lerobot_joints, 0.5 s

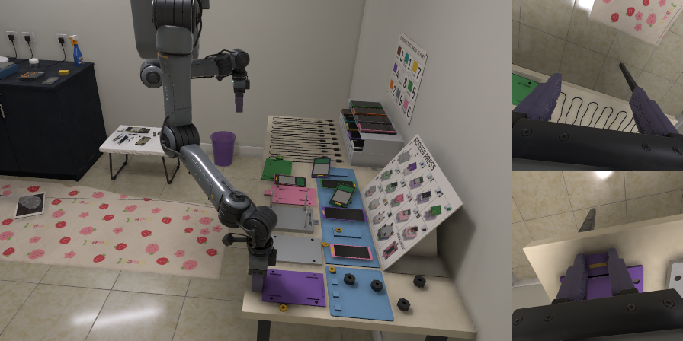R joints -5 3 55 79 -24 -77 -22, 243 -558 13, 0 -1 -100, 18 98 -1, 30. L joints -32 -1 9 134 16 -102 -23, 239 311 195, 0 0 -100, 0 100 0, 94. Torso joints 620. Base. Camera 139 -1305 828, 10 85 -52, 99 -10 3
{"right_j1.pos": -4.5, "right_j2.pos": 3.1, "right_j3.pos": 55.2, "right_j4.pos": 78.5, "right_j5.pos": -23.8, "right_j6.pos": -77.2, "right_j7.pos": -21.7, "right_grip.pos": 31, "left_j1.pos": -31.7, "left_j2.pos": -1.4, "left_j3.pos": 8.6, "left_j4.pos": 133.6, "left_j5.pos": 15.7, "left_j6.pos": -102.4, "left_j7.pos": -23.3, "left_grip.pos": 100, "t1.pos": 620.3, "forward.pos": 0.0, "left.pos": 0.0, "turn_left.pos": 0.0}

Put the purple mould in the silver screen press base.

{"right_j1.pos": -4.1, "right_j2.pos": 1.9, "right_j3.pos": 56.9, "right_j4.pos": 82.0, "right_j5.pos": -25.2, "right_j6.pos": -80.2, "right_j7.pos": -21.9, "right_grip.pos": 22, "left_j1.pos": -31.7, "left_j2.pos": -1.4, "left_j3.pos": 8.5, "left_j4.pos": 133.6, "left_j5.pos": 15.7, "left_j6.pos": -102.4, "left_j7.pos": -23.3, "left_grip.pos": 100, "t1.pos": 620.3, "forward.pos": 0.0, "left.pos": -0.2, "turn_left.pos": 0.0}
